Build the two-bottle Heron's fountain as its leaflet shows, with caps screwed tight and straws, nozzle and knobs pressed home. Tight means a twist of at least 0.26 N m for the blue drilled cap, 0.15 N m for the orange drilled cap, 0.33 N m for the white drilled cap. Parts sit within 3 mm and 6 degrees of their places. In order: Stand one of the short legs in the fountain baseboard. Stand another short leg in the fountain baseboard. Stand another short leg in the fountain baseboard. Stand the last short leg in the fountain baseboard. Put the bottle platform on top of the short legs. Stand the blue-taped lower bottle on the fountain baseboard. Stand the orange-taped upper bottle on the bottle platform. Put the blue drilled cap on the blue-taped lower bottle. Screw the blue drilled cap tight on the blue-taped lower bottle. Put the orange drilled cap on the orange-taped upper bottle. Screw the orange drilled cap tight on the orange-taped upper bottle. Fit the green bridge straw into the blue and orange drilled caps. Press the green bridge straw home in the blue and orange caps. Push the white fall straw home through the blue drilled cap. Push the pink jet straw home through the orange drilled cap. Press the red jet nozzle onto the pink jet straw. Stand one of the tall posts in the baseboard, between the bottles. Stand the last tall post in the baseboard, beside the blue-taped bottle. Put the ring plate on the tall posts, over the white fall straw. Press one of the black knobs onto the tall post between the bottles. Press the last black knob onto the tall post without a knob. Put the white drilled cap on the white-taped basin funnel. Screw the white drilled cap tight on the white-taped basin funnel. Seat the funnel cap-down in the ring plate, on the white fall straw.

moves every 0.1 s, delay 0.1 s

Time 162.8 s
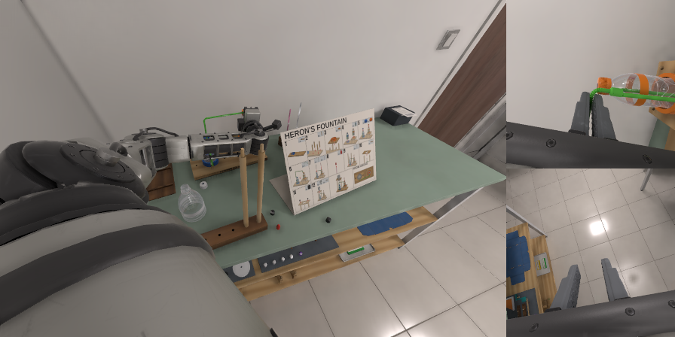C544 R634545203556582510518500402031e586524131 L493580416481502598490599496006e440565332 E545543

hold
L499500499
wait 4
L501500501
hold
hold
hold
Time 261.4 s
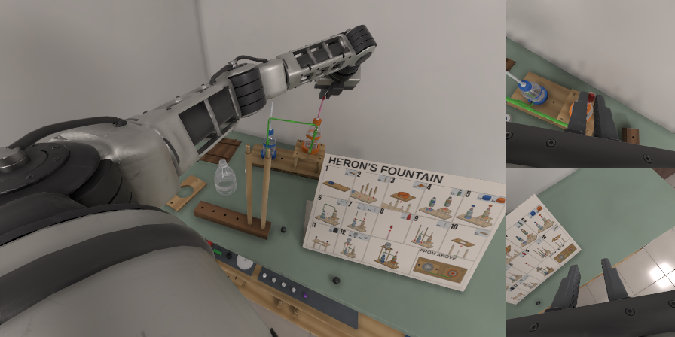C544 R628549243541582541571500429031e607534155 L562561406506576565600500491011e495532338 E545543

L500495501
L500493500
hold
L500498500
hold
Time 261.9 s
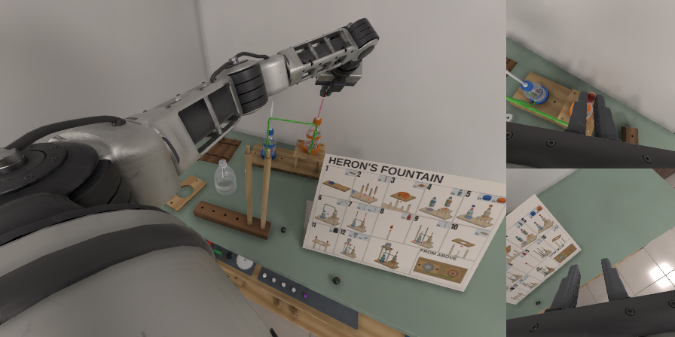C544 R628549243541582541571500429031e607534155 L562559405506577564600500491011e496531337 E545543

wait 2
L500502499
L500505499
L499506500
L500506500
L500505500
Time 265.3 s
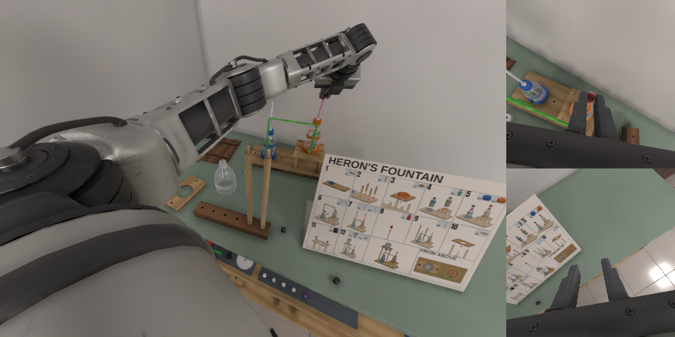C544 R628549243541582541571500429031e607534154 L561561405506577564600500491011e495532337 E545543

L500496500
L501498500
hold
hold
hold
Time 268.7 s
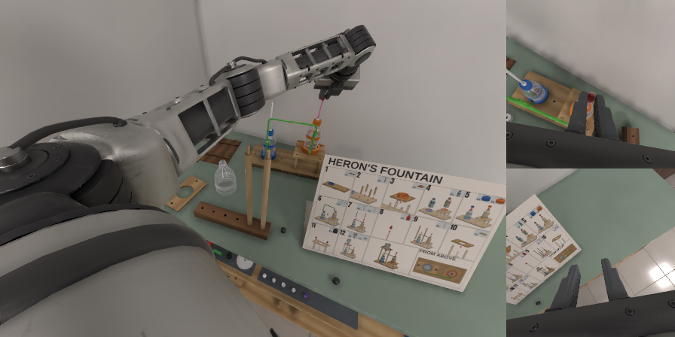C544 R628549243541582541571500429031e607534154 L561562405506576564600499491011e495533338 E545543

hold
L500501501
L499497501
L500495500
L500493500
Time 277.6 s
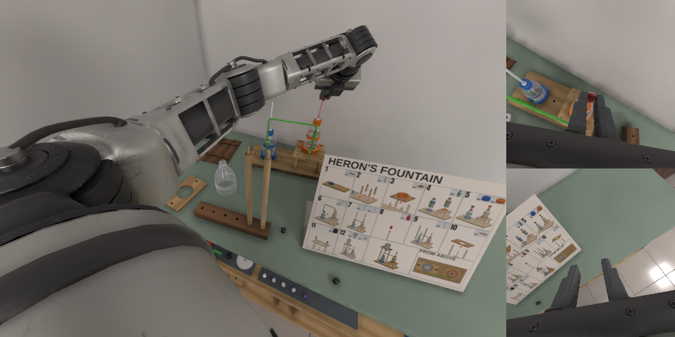C544 R628549243541582541571500429031e607534154 L562561405506576565600500491011e495532338 E545543

hold
hold
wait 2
L499501500
hold
hold
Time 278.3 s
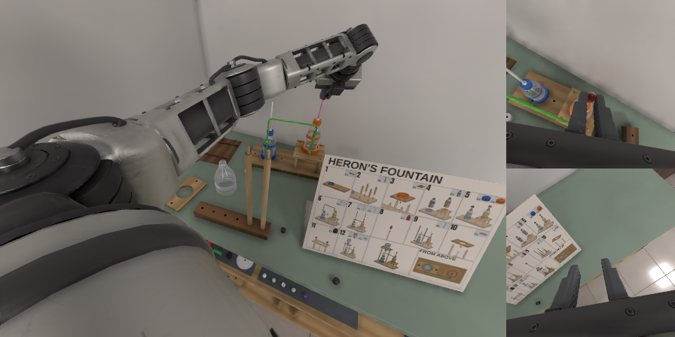C544 R628549243541582541571500429031e607534154 L561561404506576565600500491011e495532338 E545543

hold
L500501500
L500502500
L500503500
L500503500
hold
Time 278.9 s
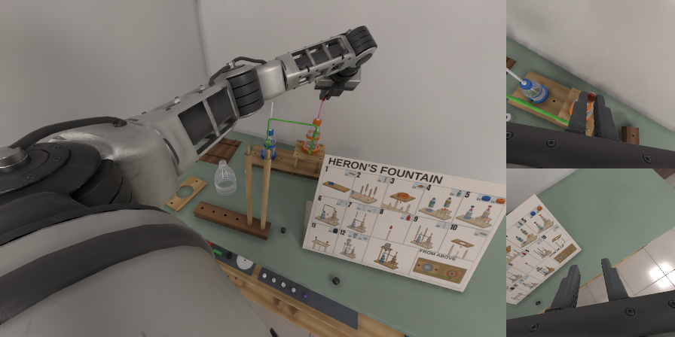C544 R628549243541582541571500429031e607534154 L561562404506576565600500491011e494533338 E545543

hold
R496501515501497499500 L500500501
R491501530503495498500 L500497501
R488502541504494498500 L500497501499501500500
R487502547504494498500 L500499500500504500500
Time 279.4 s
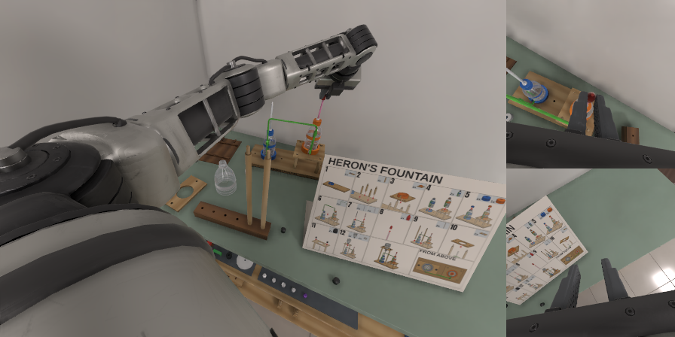C544 R625550251540580545574501433031e609536159 L561561404506576564600500491011e495533338 E545543

R485502550504494498500 L500499500500507500500
R484502550504494498500 L499500501500509500500
R485502550504494498500 L500500500500512500500
R485502550504494498500 L500501500500515500500
R485502550504494498500e501502541 L500501500499517500500
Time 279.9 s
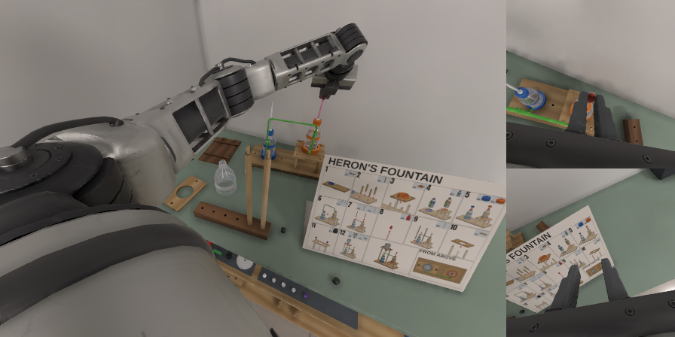C544 R617551279537575555581502442031e616542184 L561561404517576563597500474011e489534340 E545543

R485502550504494497500e498501541 L499500501500518500500
R485502550504494497500 L499500501500519500500
R484502550504494498500 L500500500500520500500
R485502550504495498500 L500500500500520500500e484500503
R485502549504495498500 L499500500499520500500
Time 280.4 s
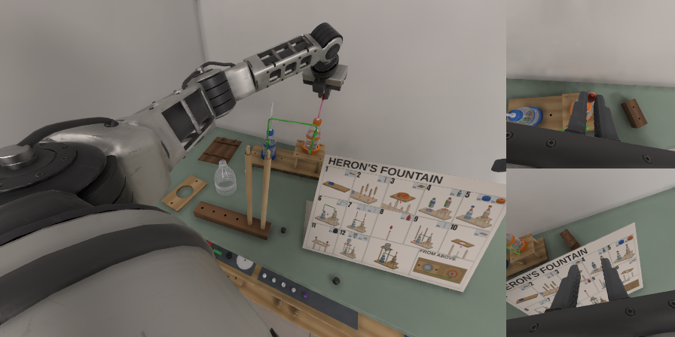C544 R609552306533570563587502452031e614543208 L561561405538576553581500441011e480536343 E545543

R485502549504494498500 L500500501499519500500
R485502550504494498500 L500501500500519500500
R485502550504494498500 L500500500500517500500
R485502549504494498500 L499500501500515500500
R485502549504494498500e479495533 L500500500500514500500
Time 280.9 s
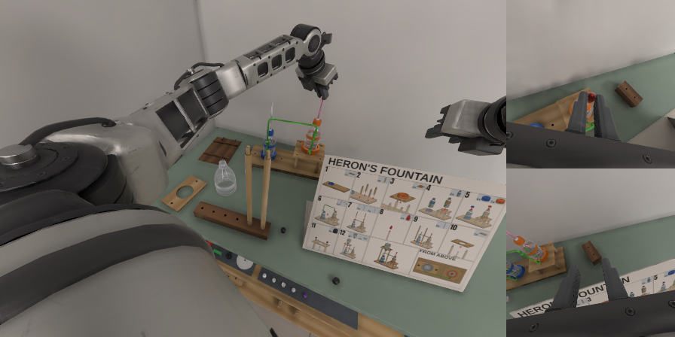C544 R600553334529564571592502461031e605544228 L561561405553576536556500417011e476536343 E545543

R486502549504494498500e477493532 L500500500500511500500
R486502548504494498500 L500500500500507500500
R487502544504494498500 L500500500500505500500
R489501536504494498500
R492500527504495498500
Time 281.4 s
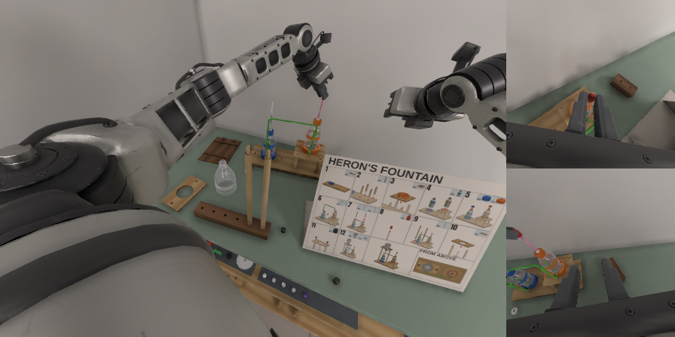C544 R592554360522559578596500472031e592541246 L561561405559576527542500409011e477536343 E545543

R497500515
hold
hold
hold
hold
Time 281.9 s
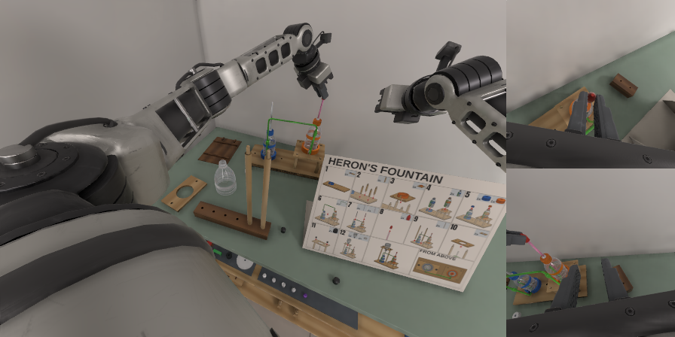C544 R590555365521556580597500475031e586540251 L561561405559576527542500409011e477536343 E545543

R500500500
hold
hold
L500501501
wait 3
L500500499497496499500
L500500500494492497500
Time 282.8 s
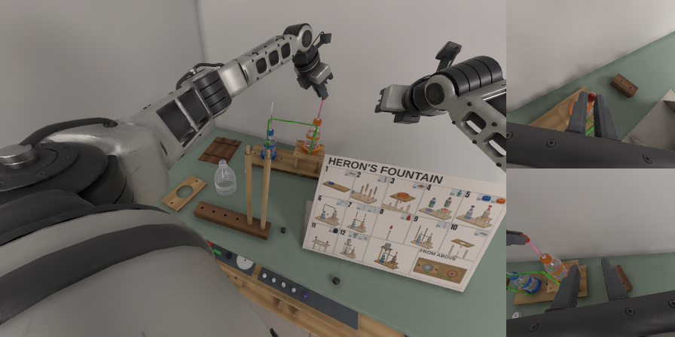C544 R590555365521556580597500475031e586540251 L561561405559576527543499410011e477536343 E545543

L500500500496494498500
hold
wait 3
L499500501
hold
hold
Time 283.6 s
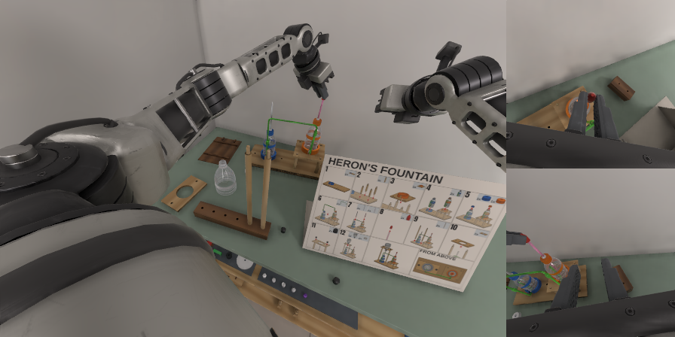C544 R590555365521556580597500475031e586540251 L561561405558576527549494413011e477536343 E545543

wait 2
L501500499499500499500
hold
L500501500500500500500
hold
L500500500
hold
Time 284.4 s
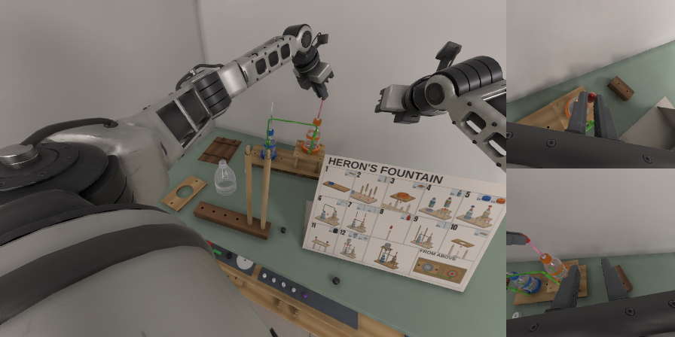C544 R590555365521556580597500475031e586540251 L561561405559576527549493413011e477537343 E545543

R500501500 L500501500
R500503500 L500503500
R500503500e501502499 Le499501500
hold
hold
hold
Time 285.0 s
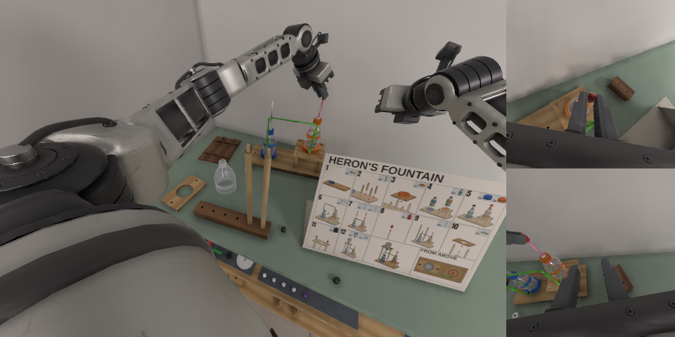C544 R590555365521556580597500475031e586539251 L561561405559576527549493413011e477536343 E545543

hold
L500503499503504502500
L500506499506508503500
L500508500504506502500
L500508501
L500509501
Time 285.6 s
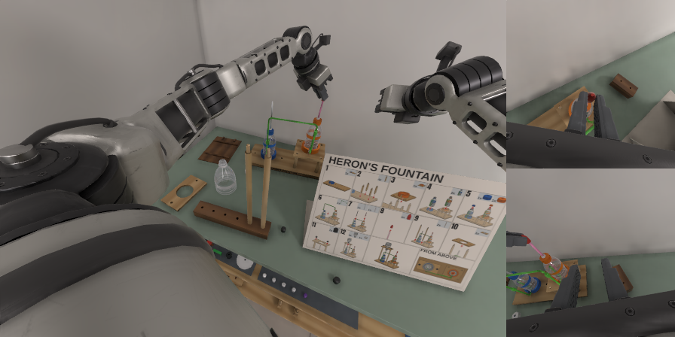C544 R590554365521556580597500475031e586539251 L561562405559576527542499409011e476537344 E545543

L500510500500500501500
L500508500
hold
L499503501
L499501501
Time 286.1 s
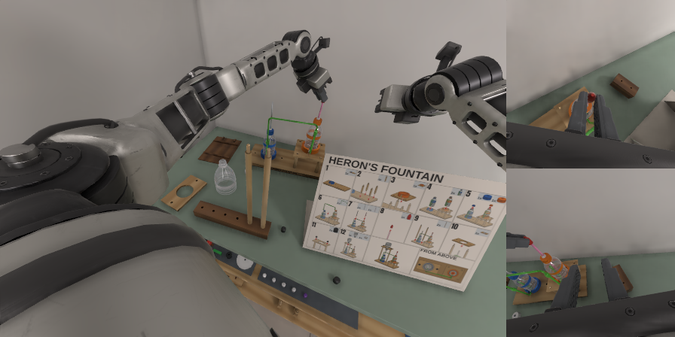C544 R590554365521556580597500475031e586539251 L561563405560575528542500409011e476538344 E545543

L500498500
L500496500
L500496500
L500497500
hold
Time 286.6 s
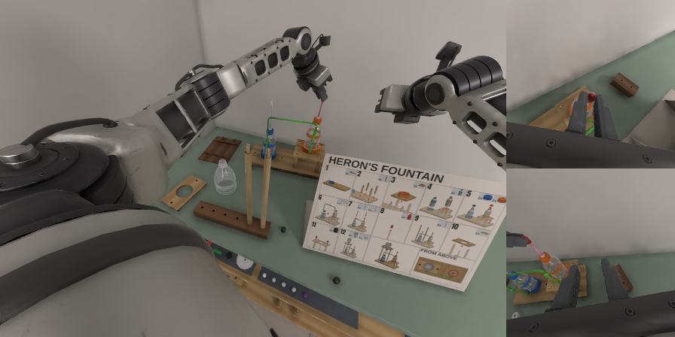C544 R590554365521556580597500475031e586539251 L561562405559576527542500409011e476537343 E545543

hold
hold
L500503500
L500505500
L500504500
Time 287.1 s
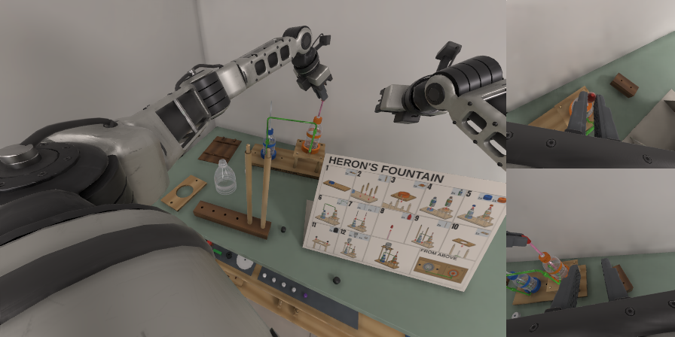C544 R590554365521556580597500475031e586539251 L561562405559576527542500409011e476537343 E545543

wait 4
L500502500
hold
hold
L500502501500500501518
hold
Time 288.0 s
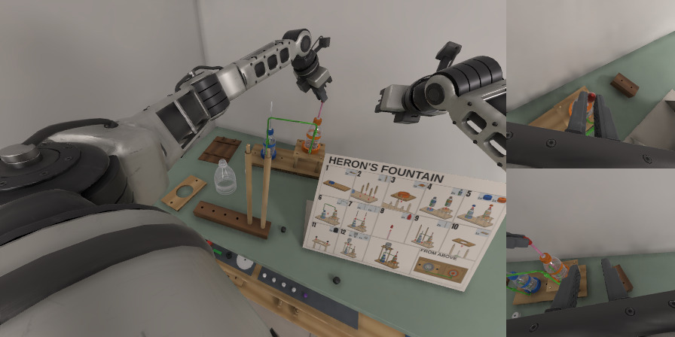C544 R590554365521556580597500475031e586539251 L561563405559576527542500409014e476538343 E545543

hold
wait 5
L500499499
hold
hold
hold
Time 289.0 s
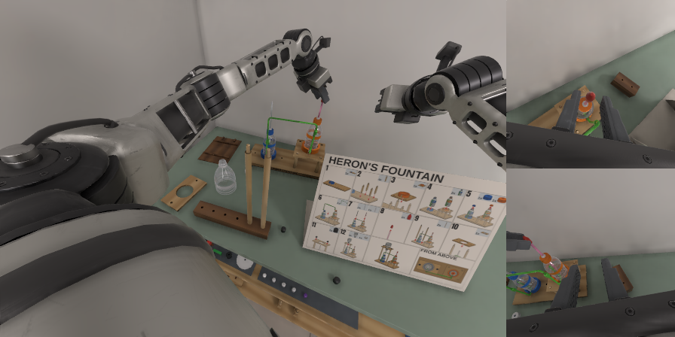C544 R590554365521556580597500475031e586539251 L561563405559576527542500409029e476537343 E545543

L491490496
L482480489
L475481478
L473487468
L473492463
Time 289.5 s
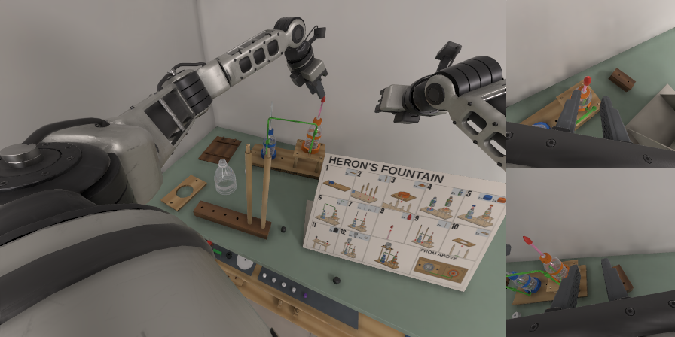C544 R590554365521556580597500475031e586539251 L553557398559576528542500409029e467537344 E545543

L473495461e458499496
L473497460e457497493
L474499459
L474499459
L474498460
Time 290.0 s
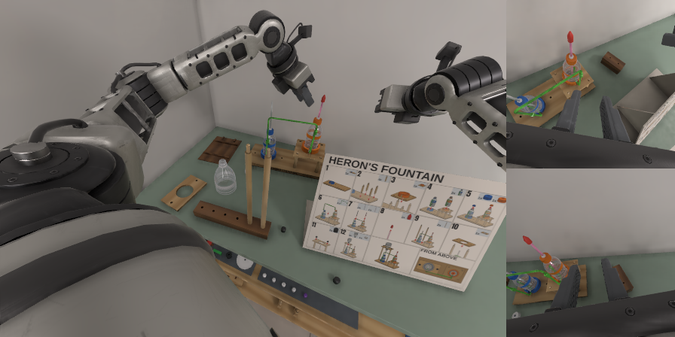C544 R590555365521556580597500475031e586539251 L538554376559576528542501409029e443537342 E545543

L475499460499501500500
L477499462
L480500467
L484500474
L491500486
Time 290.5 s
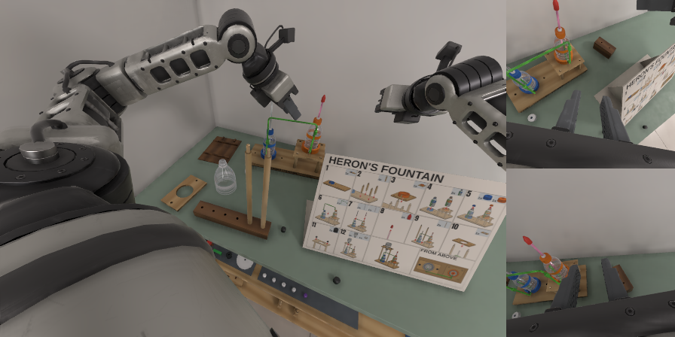C544 R590554365521556580597500475031e586539251 L526553356559576528542500409029e426534335 E545543

L497500496
hold
hold
B500500499
B500500491
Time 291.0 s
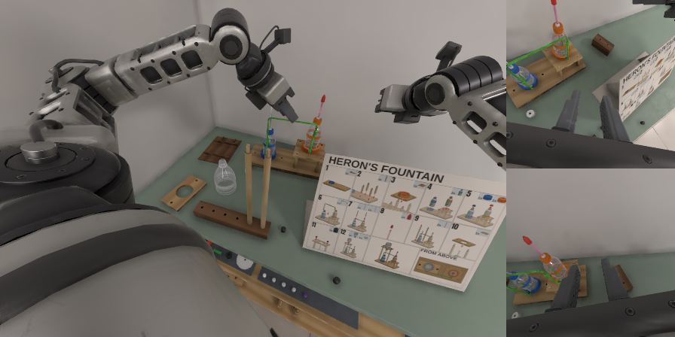C544 R590554365521556580597500475031e586539251 L524553354559576527542500409029e423533333 E545543

B500500475
R502500499 L502500499 B500500459
B500500446
B500500438
L501500500 B500500435
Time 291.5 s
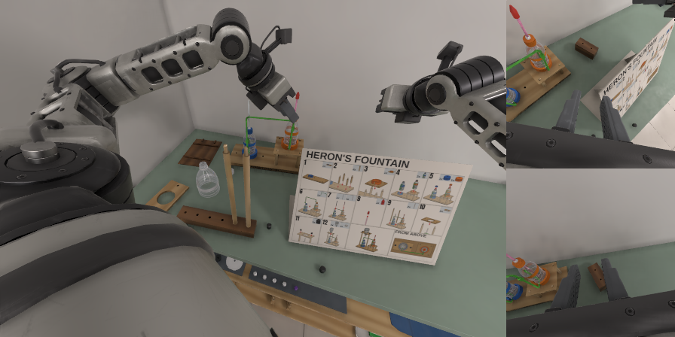C544 R591554365521556580597500475031e586539253 L524553354559576527542500409029e421533331 E545543

R500500500 B500500438
B500500445
B500500457
R499500500 L498500500 B500500473
hold
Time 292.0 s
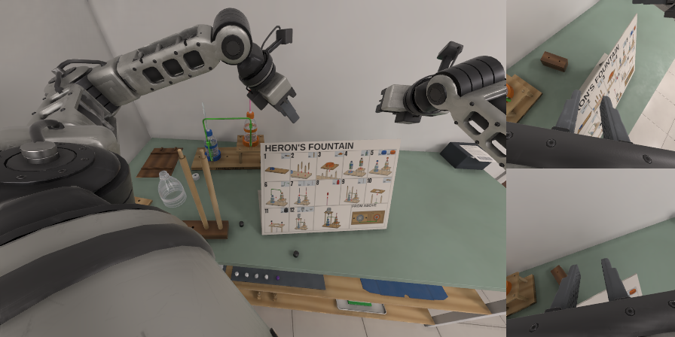C544 R591554365520556580597500475031e586539252 L525553354559576527542500409029e423533333 E545543

R498500501500500500500 L498500501
hold
hold
hold
R505500485498503501500 L488498494500507504505
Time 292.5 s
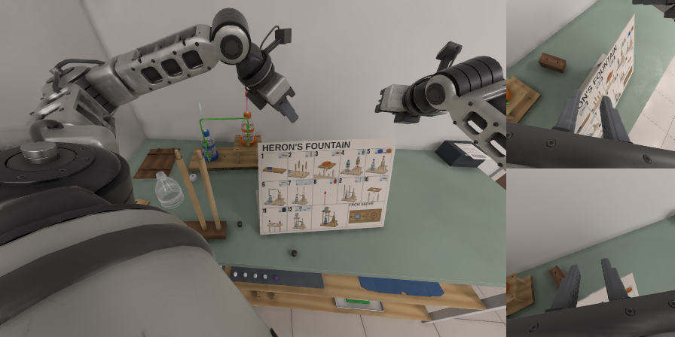C544 R590555365520556580597500475031e586539251 L524553354559576527542500409029e423533333 E545543

R509499470497505502500 L473496487500513508500
R513498458497506502500 L462493481501516510500
R515498451496506502500 L456493478501518511500
R517498447496507503500 L452493477500519511500
R517498446496507503500e527502463 L450492477500519511500
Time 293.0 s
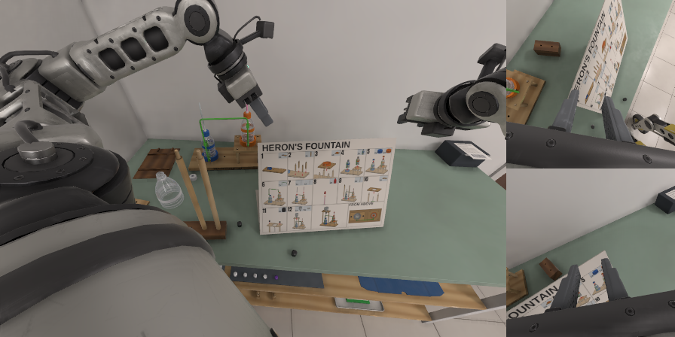C544 R597554345526561575594501466031e598543240 L506551346551585513516506401034e414529325 E545543

R517498446495506502500 L450492477500519511500
R517498446495506502500 L450493477500519511500
R517499446496506503500 L449494477500519512500e480498472
R516499446496506503500 L449494477500519512500e483500473
R516498446496507502500 L449496477500519512500e485499472
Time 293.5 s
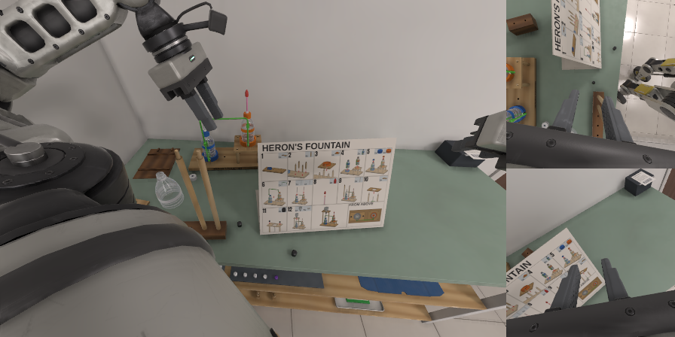C544 R606553316532567567589503455031e610544219 L479547333535594498479506402034e400524309 E545543

R517498446495507502500 L451500478500518512500e485498469
R517498446495506503500 L464510482500516510500e489492471
R516498446496506503500 L479517488500513508500
R517498446496506502500 L491513494500507505500
R517498446495506502500 L497505498
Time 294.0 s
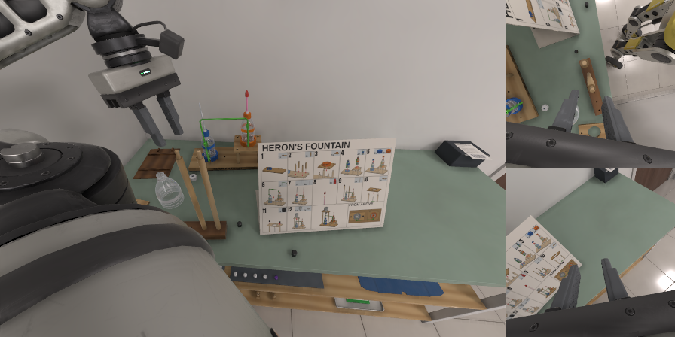C544 R615551286536573558583502445031e615543196 L460551324517598491452501412034e393522294 E545543

R516498445496506503500
R516498445496507503500
R516498445495507503500
R516498447495506502500
R514498452496507502500
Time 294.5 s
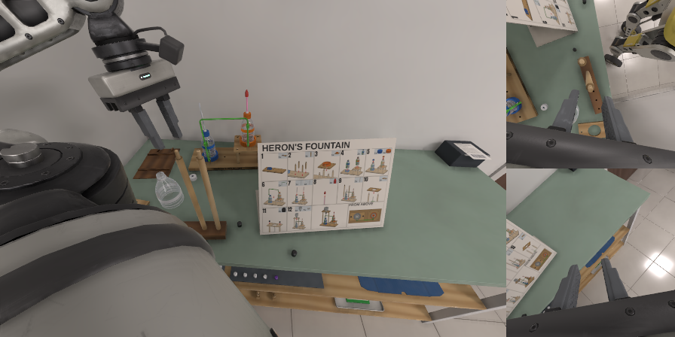C544 R624550256539579547576501435031e613539169 L460551323516598491451500413034e393522293 E545543

R511498460496507502500
R507499477497504502500
hold
hold
hold
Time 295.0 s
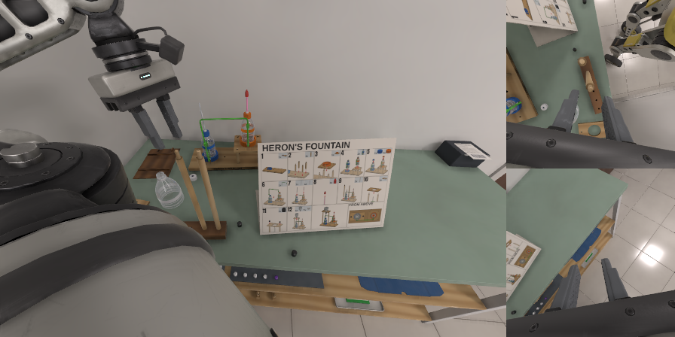C544 R628550243540582541571500430031e607535154 L460551323516598491452500413034e393522293 E545543

L501512500
L503524499500500501500
R500500500 L504530498
L505531498
L504526498
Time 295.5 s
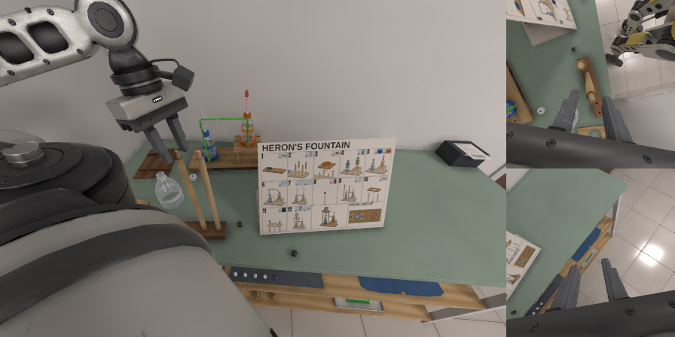C544 R628550243540582541571500429031e607535155 L461562323515598491452500413034e393522292 E545543

L503519498
L502510499
hold
hold
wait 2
L500500500500500500466
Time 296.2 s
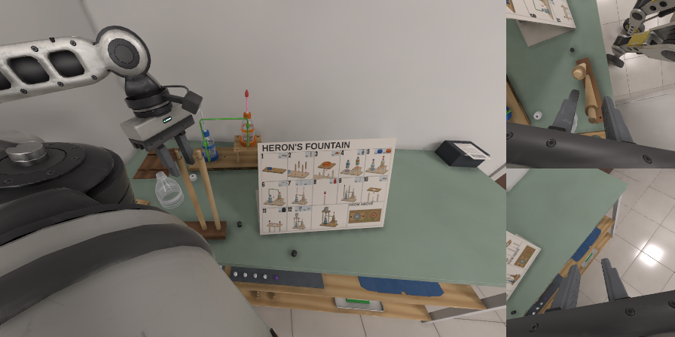C544 R628549243540582541571500429031e607535155 L462569322515598491452500413034e393521291 E545543

hold
hold
hold
L499494500
L499483500
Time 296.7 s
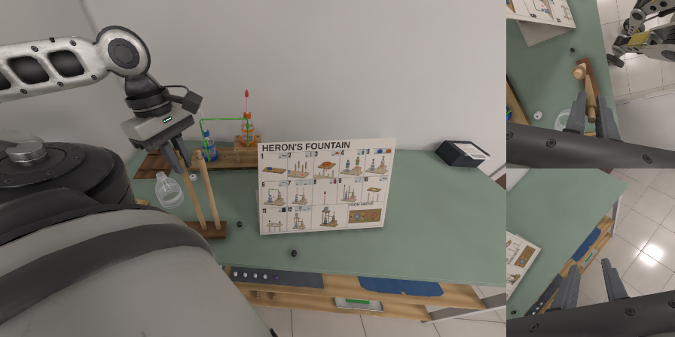C544 R628550243540582541571500429031e607535155 L462568322515598491451500413014e392521291 E545543

L500476503505498500500
L502473507512495500500e499503499
L503469514519491499500e499505499
L503462521523489497500
L503457527524488496500
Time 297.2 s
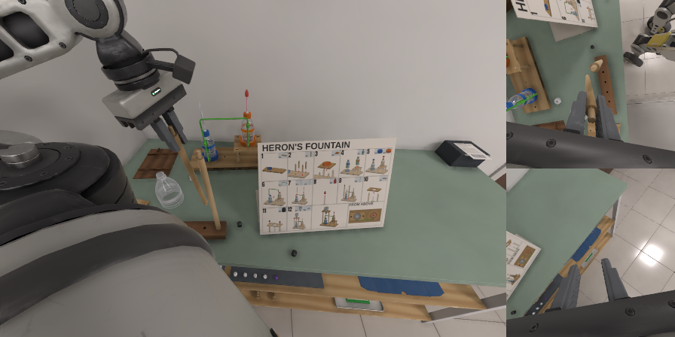C544 R628549243540582541571500429031e607535155 L463553327516598515461520410014e392522290 E545543

L503455532523487495500
L502456536521487494500
L500458539519487492500
L499462542517487491500
L498466545514488491500
